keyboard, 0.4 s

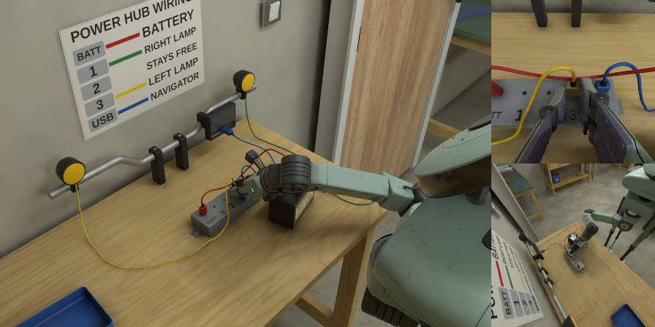R -15 904 1021, -53 67 52, 70 -1 72, 17. Camera 1823, 0 62 78, 100 0 0

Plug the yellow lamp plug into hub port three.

> z15
